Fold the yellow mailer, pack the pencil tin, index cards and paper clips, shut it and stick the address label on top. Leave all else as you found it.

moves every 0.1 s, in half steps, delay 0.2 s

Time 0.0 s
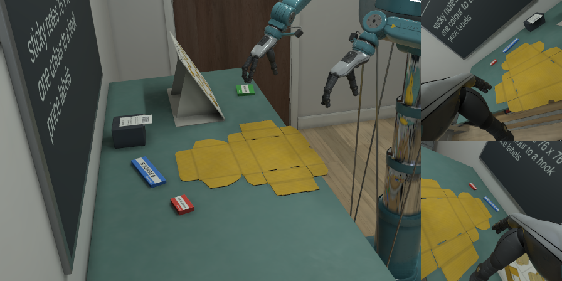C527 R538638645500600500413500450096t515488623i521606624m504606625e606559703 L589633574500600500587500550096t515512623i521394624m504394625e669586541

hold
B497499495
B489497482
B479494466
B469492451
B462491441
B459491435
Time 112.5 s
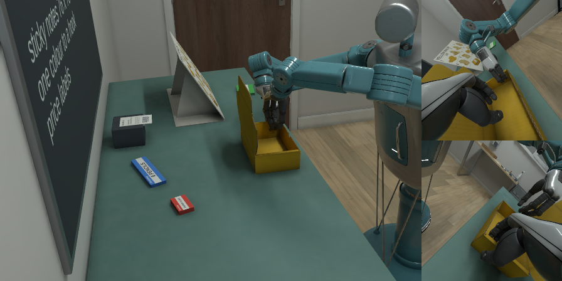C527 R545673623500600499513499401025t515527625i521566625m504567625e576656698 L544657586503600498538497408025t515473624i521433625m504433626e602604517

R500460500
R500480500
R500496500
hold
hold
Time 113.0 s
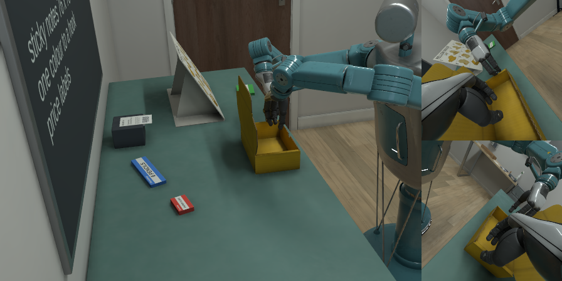C527 R545664624500600500513500401025t515527625i521566625m504567625e574652697 L544657586503600497538496408025t515473624i521433625m504433626e602604517

hold
hold
R502500501
hold
hold
R500502500
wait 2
R472492504500502500500 L498506466502508501500
R446488506500506500500 L498512430501518503500
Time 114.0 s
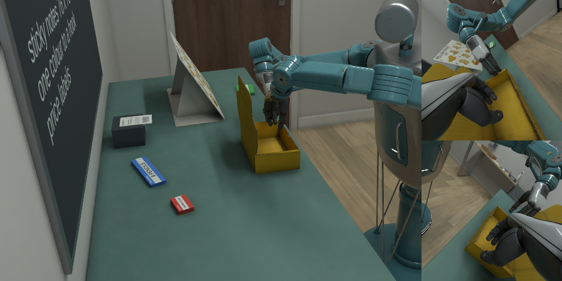C527 R545665624500600500513500401025t515527625i521566625m504567625e574652697 L544657586503600497538496408025t515473624i521433625m504433626e602604517

R446504504 L497518401503526503500
R463522505500504500500 L496520396503528503500
R482520505 L498532420504522501500
R493512502 L499544449502514501500
R500514500 L499542475
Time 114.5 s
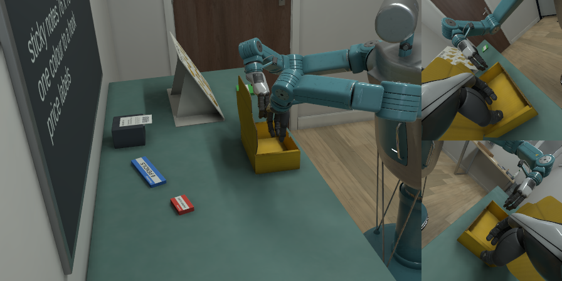C527 R535666625501600499509499400025t515527625i521566625m504567625e573651694 L543661566500600500521500402025t515473624i521433625m504433626e606614505

R500522500 L499534491
R499526502 L501528498
R501524503 L501524498
R501528504503500499500 L501530496
R498534506i500501500m500501501 L500534494
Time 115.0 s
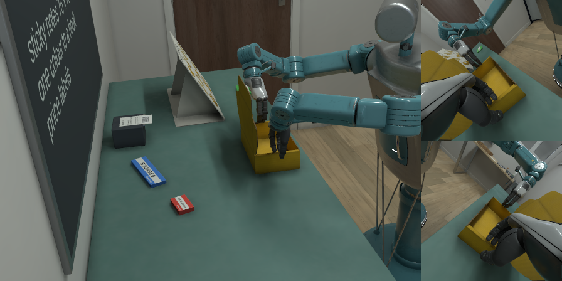C527 R535669625500600499509499400024t515527625i521566625m504566625e574652694 L543669562499600501516501401025t515473624i521433625m504434624e606618504

R498536508m500502502 L500538492
R498538508m500502503 L500540492m500497503
R498538508m500502504 Lm500496504
Ri500502501
Rm500503505 Lm500495505
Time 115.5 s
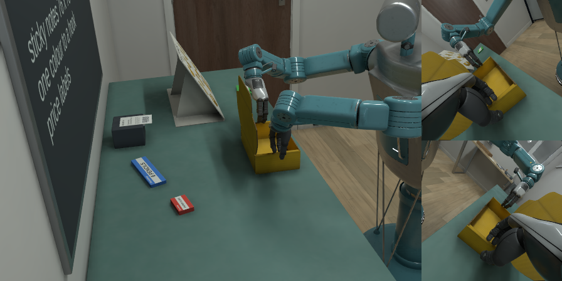C527 R535670625499600497509497401024t515527625i521566625m504566623e574654695 L543670562498600503517503401024t515473624i521434625m504436622e606619503

Li500498501m500494506
Rm501504506
Lm500493507
Rm501505506
R496534507 L500534492i501498501m499492507
R496522505i500501500m500506506 L500524494m499491506
R497508501 L499510496m499490506
R497492501i500499500m500506505 L498494499
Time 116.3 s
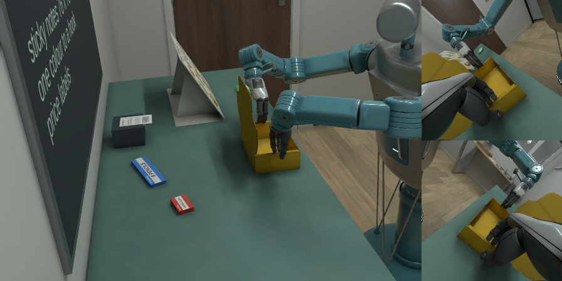C527 R535669625498600496509496401025t515527625i521568626m505565624e574653695 L543669562497600503516503401024t515473624i521432626m504436624e606619503

R498476499m500507504 L498476499i499501499
R501458498 L499458502m500492503e503470509
R503458499m500498498 L501458503i499501499m500502498
R502478501m500496496 Lm501506496
Rm500496496 L498498499m500506496
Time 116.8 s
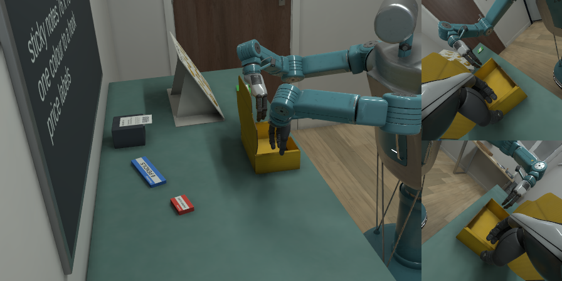C527 R534664625500600499509499400028t515527625i521567626m504572630e572650693 L543664561500600501516501401029t515473624i521433626m503426630e606615504

L498502499m500504498
hold
R500504500 L500504500
R499520502e504504508 L499520497
R499536502 L499536497
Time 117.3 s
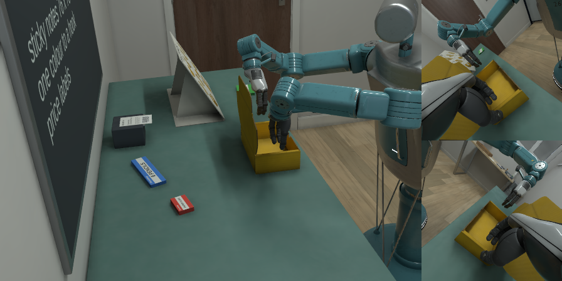C527 R535661625500600500509500400025t515527625i521567626m504567625e572648693 L543661561500600500517500401025t515473624i521433625m504433626e607614505

R499538502 L501540498
R497532501 L501536498
R500522500 L501530498
R500518500 L501526498
R500516500 L502530494
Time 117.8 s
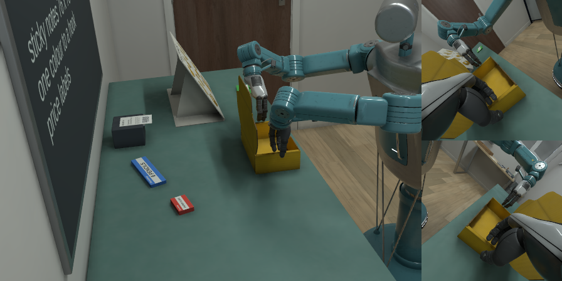C527 R535669625500600500509500400025t515527625i521567626m504567625e574652694 L543669561500600500517500401025t515473624i521433625m504434625e606617504

R497518501 L500534492i501500501m500498501
R497518503m500500501 L500538492m500497502
R497520503 L500542492i501499501
R497522503 L501544490m500496502
L502546488m500495503
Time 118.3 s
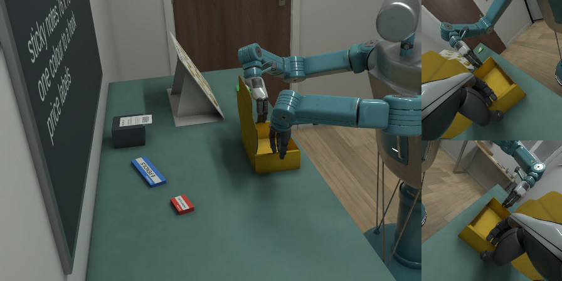C527 R535669625499600498509498400025t515527625i521567626m504567624e574652695 L543669561498600503517503401024t515473624i521434625m504435624e606618503

R497522503m500501502 Li500498501
Lm500495504
Ri500501500 Lm500495504
Rm500501503 Li500498502m500494505
hold
Ri500501500 Lm500493505
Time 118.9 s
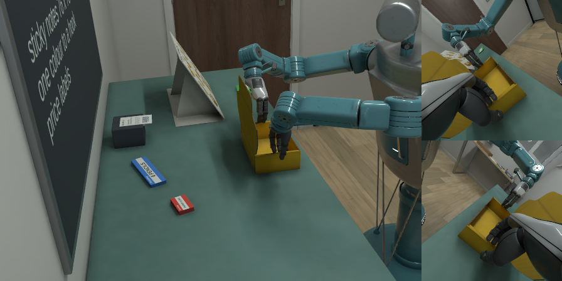C527 R535669625499600498509498400025t515527625i521567625m504566624e574653695 L543670561498600504517504402024t515473624i521434625m504435623e607619503

Lm500493505
hold
Ri500499500m500502503 Lm500493505
R497512503m500503503 L500540494m500492505
R497494501 L501526496i501498500
R496474499 L501510498
R497456497 L500492500m500491505
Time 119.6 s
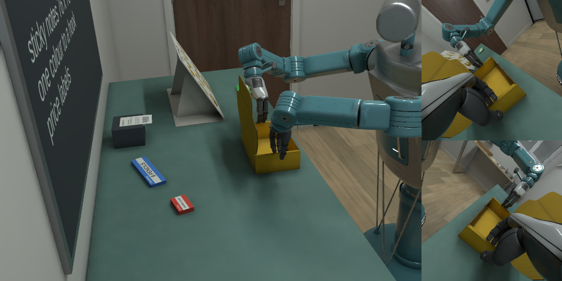C527 R535669626499600498509498400025t515527625i521567625m504567626e574653695 L543669561498600503517504401024t515473624i521434626m504435624e607619503

R501458498m500499499 L502474501i500499500
R499480502m500498498 L501458503i499501499
R499496502 L499460502m500504498
L499480502m500507496
hold
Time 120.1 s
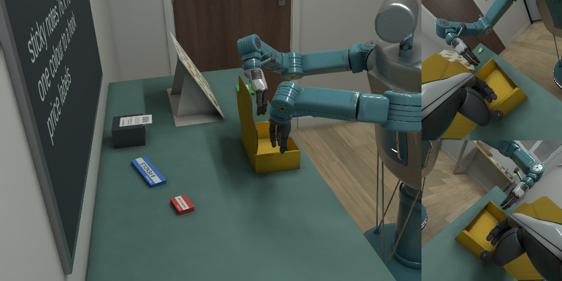C527 R535661626500600500509500400025t515527625i521566625m504567626e572648693 L543662561500600500516500401029t515473624i521433625m504427629e607614504

hold
hold
R503500509500506500500 L501490498509500505500t500506500i500494500m500494500
R507500523500512500500 L501478498519500512500t500512500i500488500m500488500
R515498540500522500500 L503468499526498516500t500517500i500484500m500484500
R521496555500530500500 L502464501530498518500t500518500i500482500m500482500
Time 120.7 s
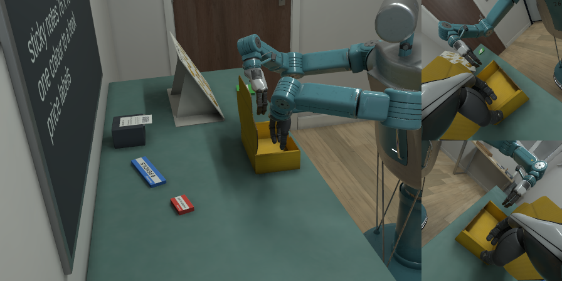C527 R535661626500600500508500400025t515527625i521566625m504567625e573648694 L543660561499600502516502401027t515474624i521432625m504432625e607614504

R524494564500534500500 L501460498532496518500t500518500i500483500m500483500
R524494566501536498500 L502460494533494521500
R524494566501538498500e544496574 L502458488533492523500
R524494566500538500500 L500458485531492520500
R526494566500536500500 L499458483530490520500
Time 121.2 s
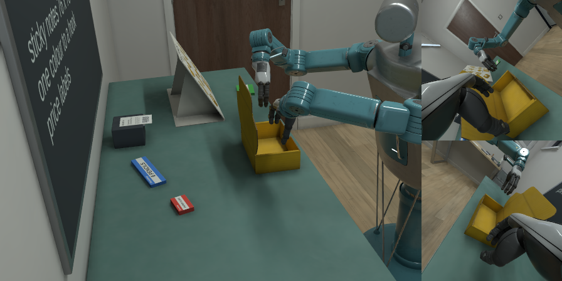C527 R541660642500600500478500402025t515527625i521566625m504567625e583649714 L543649562480593531517534408079t515500624i521406625m504406626e618621492

R526494566501536498500 L498458480530486520500
R526494566501536498500 L497458476530484520500
R524494566500536500500 L496460474530482520500
R524494566500536500500 L494462471528480519500
R526492566501536498500 L495464467526478516500
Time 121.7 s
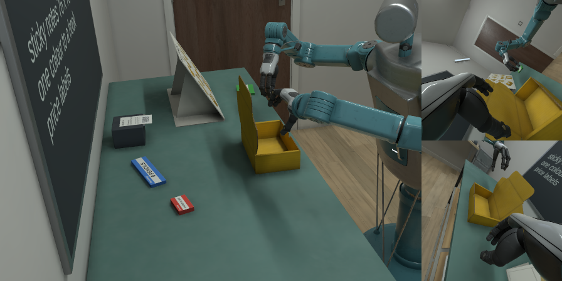C527 R547658657500600500450500413025t515527625i521566625m504567625e594647727 L542638558461578549518558421081t515502624i521405625m504405626e625626486

R526492566501536498500 L495466463525474514500
R524494566500536500500 L493468460523472513500
R524494564500536500500 L492470458522472511500
R523494560501534498500 L493474454520470508500
R517496545501526498500 L494480450519468506500
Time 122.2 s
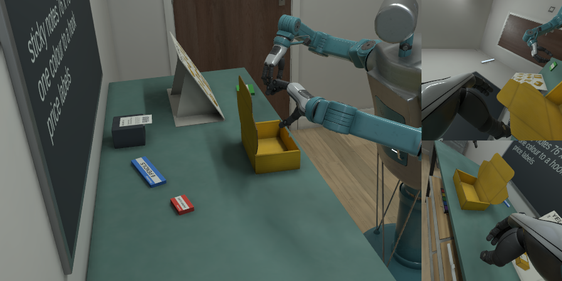C527 R554656676500600500422500437025t515527625i521566625m504567625e617638742 L539627548438557553523579443081t515502624i521405625m504405626e638633480

R511496531500518500500 L495484448517466505500
R505500516 L496490446516466501500
L498492445514466496500
L499498449511466493500
L502502453509468490500
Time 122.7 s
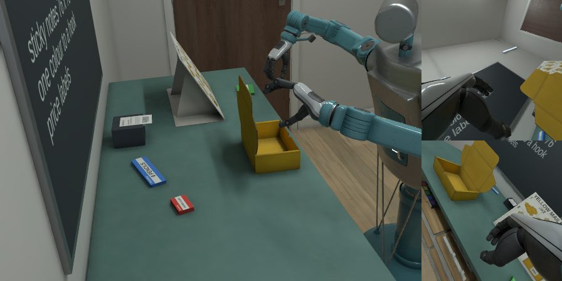C527 R557655685500600500412500452025t515527625i521566625m504567625e627631745 L537622536423547542533587463081t515502624i521405625m504405626e646635478

L506508454508470488500e535468496
L510512453507472485500
R500500500 L512520455504472480500
L517524457503472476500
L523528461501474469500e525498499
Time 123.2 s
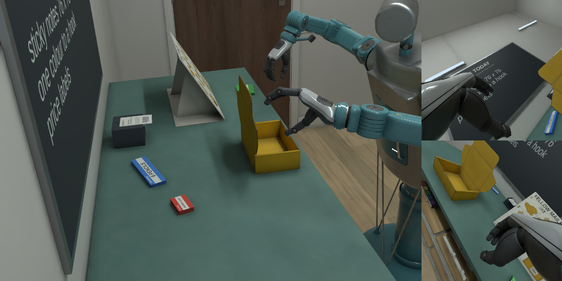C527 R557655685500600500413500452025t515527625i521566625m504567625e627631745 L539623521418553522551585484081t515502624i521405625m504405626e656626477

L531532468500480466500e519510500
L534536477499484464500e518514497
L539536481497488463500e513512498
L546538487495490463500e511512497
L549540490495494461500e511512497
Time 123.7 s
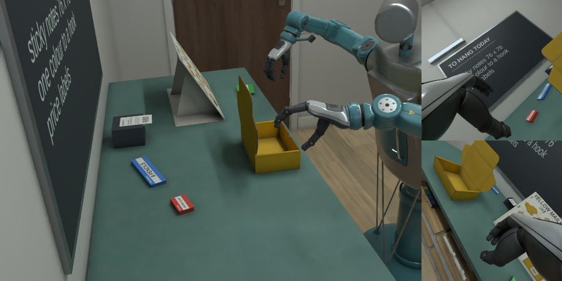C527 R557655685500600500413500452025t515527625i521566625m504567625e627631745 L545631512431572508572569496081t515501624i521405625m504405626e661627477

L554540496495498461500e509510497
L558538501495502461500e511508499
L561538504495506463500
L563538507495508463500
L563538507497510463500
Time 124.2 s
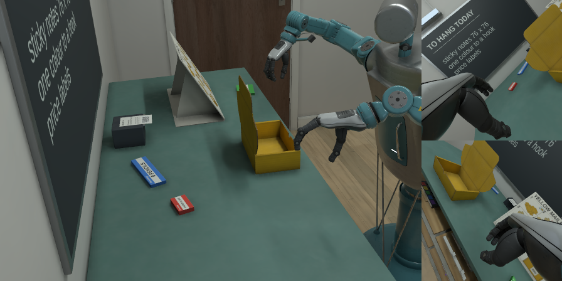C527 R557655685500600500413500452025t515527625i521566625m504567625e627632745 L560642510459591502591541496081t515501624i521405625m504405626e664630477

L567534508497514463500
L564532509496516465500
L558528509497514470500
R500500500 L542522507498510479500
L520510504499506489500
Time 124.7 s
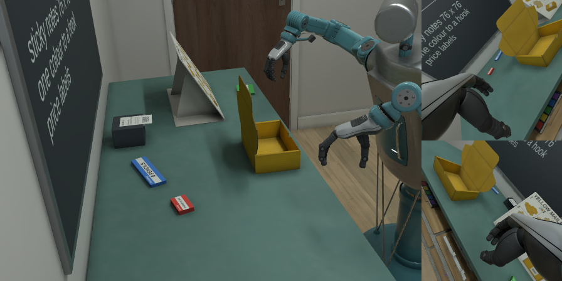C527 R557655685500600500413500451025t515527625i521566625m504567625e627632745 L578652511490599501598510485081t515501624i521405625m504405626e667633477

hold
hold
hold
hold
B504503494
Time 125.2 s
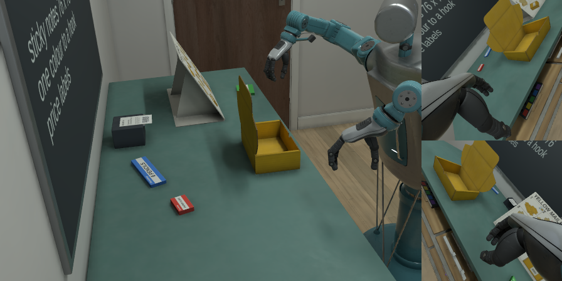C527 R557655685500600500413500452025t515527625i521566625m504567625e627632745 L584655513500600500598500480081t515501624i521405625m504405626e667633477

B510508481
B518515466
B525520454
B531525443
B536528435
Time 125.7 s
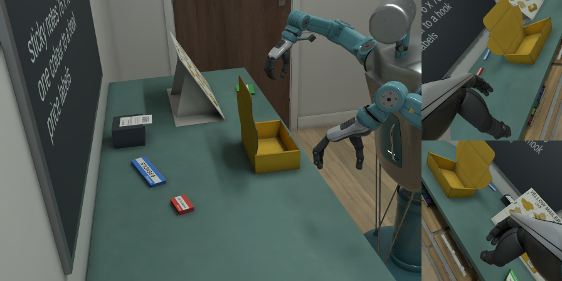C527 R558655689500600500409500458025t515527625i521566625m504567625e630631744 L572654515500600500596500473081t515501624i521405625m504405626e656633474

B539529430
B540529429
L500500500 B538529430
B536528434
B532525441
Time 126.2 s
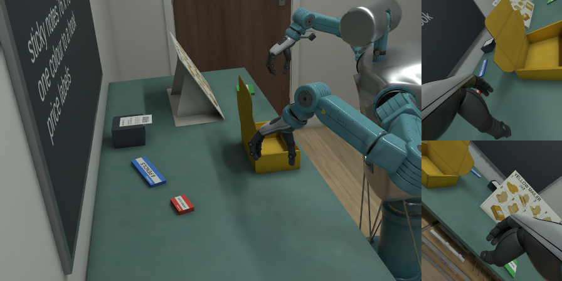C527 R561655702500600500402500482025t515527625i521566625m504567625e645631736 L530655530500600500586500449081t515501624i521405625m504405626e604633468

B527520451
B520515463
B512510477
B504504490
hold
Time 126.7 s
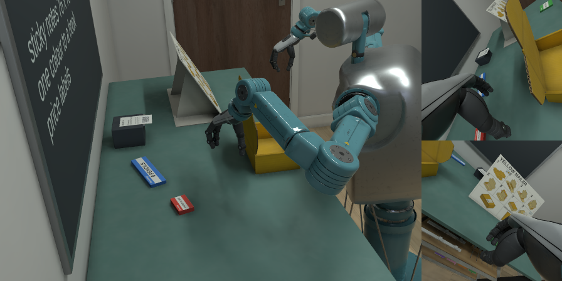C527 R566655710500600500400500501025t515527625i521566625m504567625e656631727 L503655547500600500575500434081t515501624i521405625m504405626e560633474

hold
hold
hold
hold
hold
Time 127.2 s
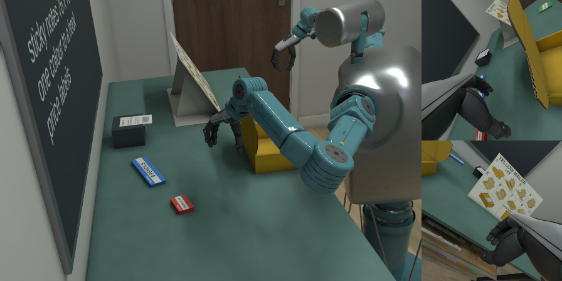C527 R567655711500600500400500502025t515527625i521566625m504567625e657632727 L502655548500600500574500433081t515501624i521405625m504405626e557633475

L488502505500494500500
L474506509500486500500
L457510518500476500500
L444512525500468500500
L435512528499464502500
L433512527499462502500
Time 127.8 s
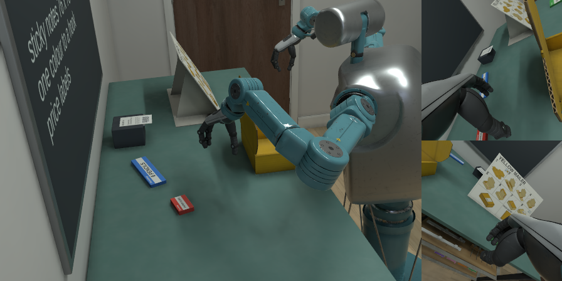C527 R567655711500600500400500502025t515527625i521566625m504567625e657632727 L497656550500600500580500441081t515501624i521405625m504405626e553630477

L430512529501462503500
L430514529501462503500
L430514529499460502500
L430514529499460502500
L430514529499462502500
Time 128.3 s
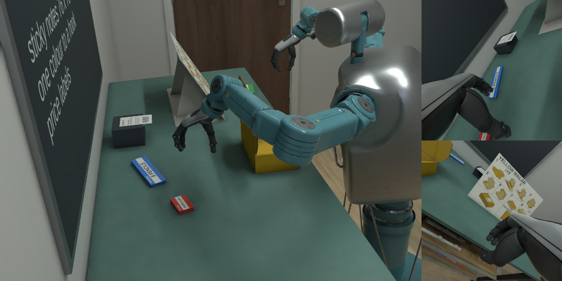C527 R567655711500600500400500502025t515527625i521566625m504567625e657632727 L480659557500600500596500470081t515501624i521405625m504405626e541620487

L431514527501462503500
L431512527501462503500
L430512529499460502500
L430512529499460502500e459490584
L432514529499462502500e464490589
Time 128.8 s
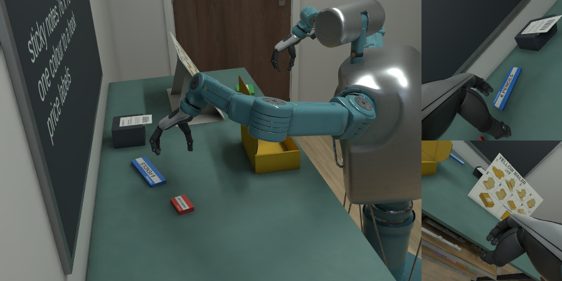C527 R567655711500600500400500502025t515527625i521566625m504567625e657632727 L462663564499600500600501505081t515501624i521405625m504405626e528614504

L433512527499462504500
L435512526499464502500
L450510520499472502500
L467506513499482502500
L483502507499490502500
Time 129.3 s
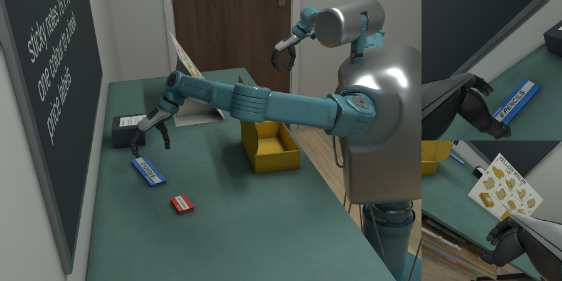C527 R567655711500600500400500502025t515527625i521566625m504567625e657632727 L444666572499600499592501538081t515501624i521405625m504405626e518614528

hold
hold
hold
hold
hold
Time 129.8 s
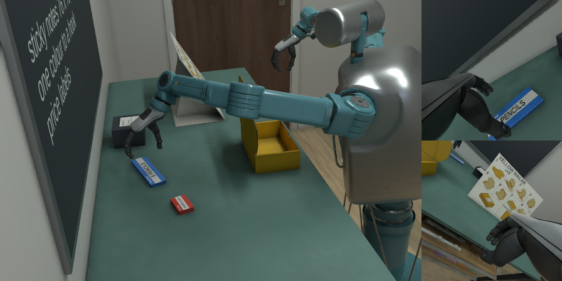C527 R567655711500600500400500502025t515527625i521566625m504567625e657632727 L440667574498600499588502547081t515501624i521405625m504405626e517616536

L501498498
hold
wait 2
L512498495500506500500
L524496491500514500500
L543492482500524500500
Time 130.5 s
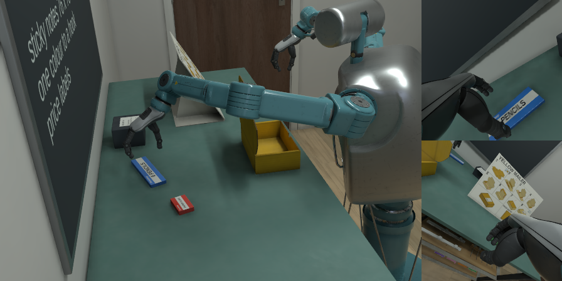C527 R567655711500600500400500502025t515527625i521566625m504567625e657632727 L440667573498600499589502545081t515501624i521405625m504405626e517615534

L558490476500532500500
Re502500501 L567486473501536498500e533488406
L570486471501538498500e538492411
L571488474501538498500
L571488472501538498500
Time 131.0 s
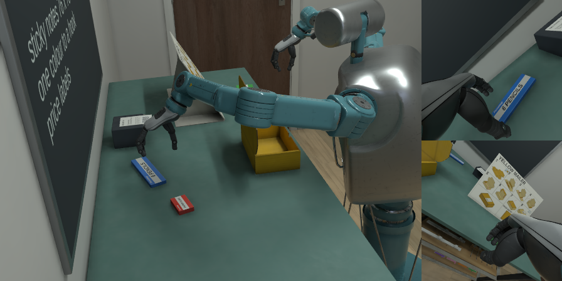C527 R567655711500600500400500502025t515527625i521566625m504567625e657632727 L453664568497600499597503522081t515501624i521405625m504405626e522613517

L570486471501538496500
L570486471499540496500
L570488471499540497500
L570488471501538498500
L570488471501538498500
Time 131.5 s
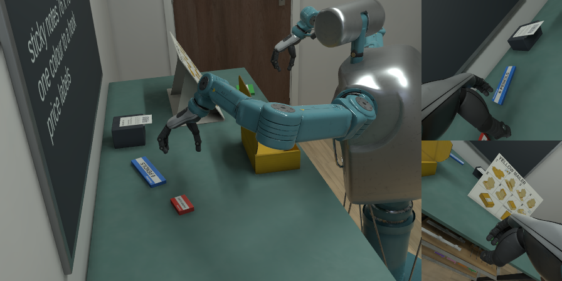C527 R567655711500600500400500502025t515527625i521566625m504567625e657631727 L473660560498600500599502484081t515501624i521405625m504405626e536618492

L569486473501538498500
L569486473499538497500
L570486471499538497500
L567488473499538497500
L565488474501536498500
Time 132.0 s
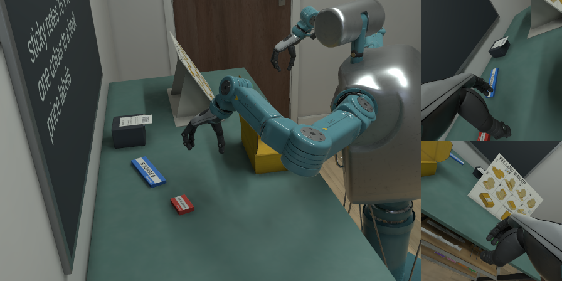C527 R567655711500600500400500502025t515527625i521566625m504567625e657631727 L490657553498600500589502455081t515501624i521405625m504405626e546625481

L550490480501528498500
L534494485499520496500
L517498493
L505498497501504498500
hold
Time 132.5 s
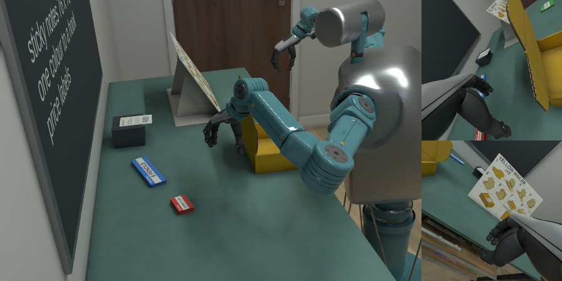C527 R567655711500600500400500502025t515527625i521566625m504567625e657631727 L503655548500600500575500434081t515501624i521405625m504405626e557633475

L498500499500500500500
hold
L493502502500496500500
L483504507500490500500
L467506513500482500500
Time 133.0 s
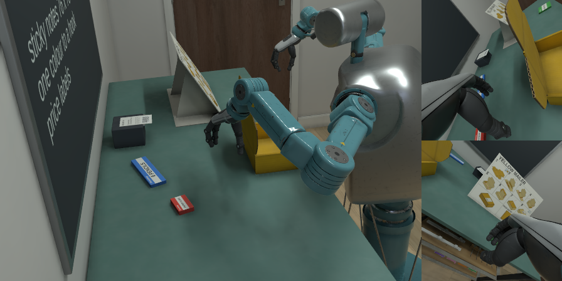C527 R567655711500600500400500502025t515527625i521566625m504567625e657632727 L503655548500600501575501433081t515501624i521405625m504405626e557633475

L450510520500472500500
L438512525500466500500
L432514529499462502500
L430514529499462502500e449462543
L430514529499462502500e450460545
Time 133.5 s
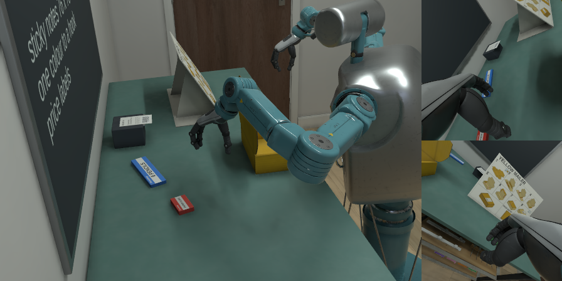C527 R567655711500600500400500502025t515527625i521566625m504567625e657632727 L491657553500600500587500451081t515501624i521405625m504405626e550628479

L429512528501460503500
L429512528501460503500
L430514529499462502500
L430514529499462502500
L430512529499462502500
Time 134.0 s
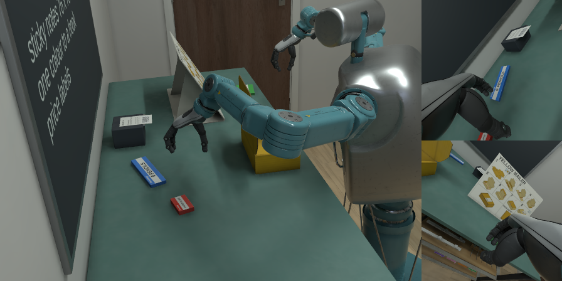C527 R567655711500600500400500502025t515527625i521566625m504567625e657631727 L471661561500600500599500488081t515501624i521405625m504405626e534618495

L429512526499462502500e456484574
L431514527499460502500e459484579
L430514529501460504500e463488585
L430514529501462504500e464500589
L431512527499464502500e466508596
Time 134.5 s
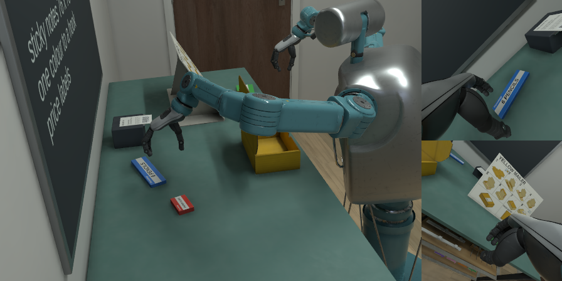C527 R567655711500600500400500502025t515527625i521566625m504567625e657632727 L455664567499600500598501519081t515501624i521405625m504405626e524615510

L443510522500468500500
L459508519499476502500
L476504511499486502500
L489502503499494502500
hold
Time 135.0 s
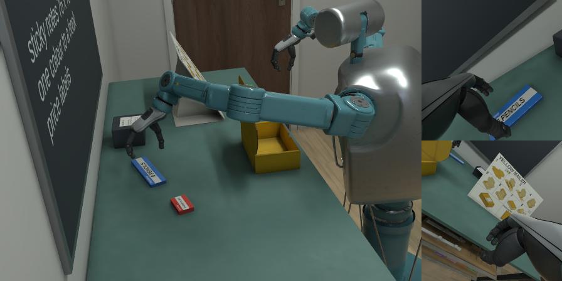C527 R567655711500600500400500502025t515527625i521566625m504567625e657632727 L440667574498600499589502545081t515501624i521405625m504405626e517616533

L500500500
hold
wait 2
L497522497
L495542494
L496554492
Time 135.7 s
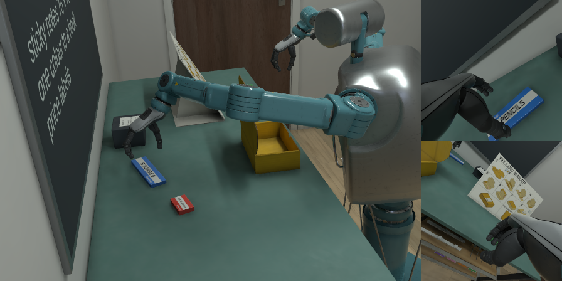C527 R567655711500600500400500502025t515527625i521566625m504567625e657632727 L440667574498600499589502546081t515501624i521405625m504405626e516617535

L497554495
L499554497
L499550497e497516501
L501540498
L500524500
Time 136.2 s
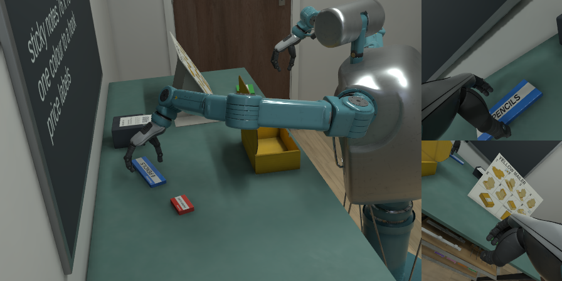C527 R567655711500600500400500502025t515527625i521566625m504567625e657632727 L439680572498600499589502546081t515501624i521405625m504405626e515623534

L499512502
hold
hold
hold
Lt500495500i500506500m500505500
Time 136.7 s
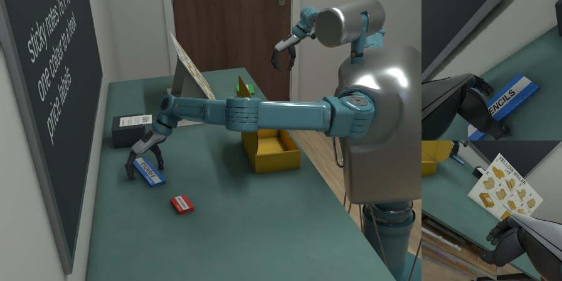C527 R567655711500600500400500502025t515527625i521566625m504567625e657632727 L439685572498600499589502546082t515502624i521405625m504405626e515625535

hold
Lt501494500i500506500
Lt501494500i500506500m500505500
Lt500494500i500506500m500505500
Lt500494500i500506500
Lt500493500i500506500m500505499
